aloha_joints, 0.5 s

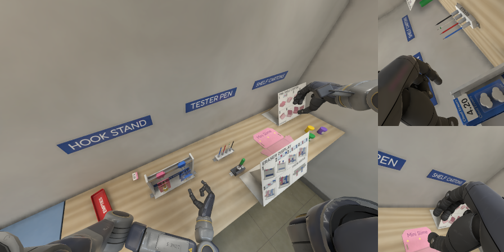R joints 97 88 -60 110 74 -69 28, 452 -444 553, 32 -7 -94, 91 -23 33, 27, tips 16 26 124, 23 67 126, 7 67 125, -10 40 66, -21 39 59. L joints 0 18 -109 81 -62 -92 20, 325 -65 193, 87 45 -18, -45 89 2, 39, tips 15 -10 125, 15 -84 126, 6 -43 74, -10 -40 66, -21 -39 60. Torso joints 787. Base. Camera 112 -10 830, 70 -6 -71, -8 -100 0
[0.008, 0.314, -1.909, 1.418, -1.089, -1.614, 0.353, 0.40, 0.015, -0.010, 0.125, 0.015, -0.084, 0.126, 0.006, -0.043, 0.074, -0.010, -0.040, 0.066, -0.021, -0.039, 0.060, 1.687, 1.544, -1.039, 1.928, 1.284, -1.196, 0.492, 0.28, 0.016, 0.026, 0.124, 0.023, 0.067, 0.126, 0.007, 0.067, 0.125, -0.010, 0.040, 0.066, -0.021, 0.039, 0.059, 0.787, 0.000, 0.000, 0.000]

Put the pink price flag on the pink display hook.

[0.345, 0.420, -2.144, 1.803, -0.974, -1.844, 0.427, 0.44, 0.015, -0.007, 0.125, 0.015, -0.085, 0.126, 0.006, -0.044, 0.073, -0.010, -0.040, 0.066, -0.021, -0.039, 0.060, 1.686, 1.544, -1.039, 1.928, 1.284, -1.196, 0.492, 0.27, 0.016, 0.025, 0.124, 0.023, 0.067, 0.126, 0.007, 0.068, 0.125, -0.010, 0.040, 0.065, -0.022, 0.039, 0.059, 0.787, 0.000, 0.000, 0.000]
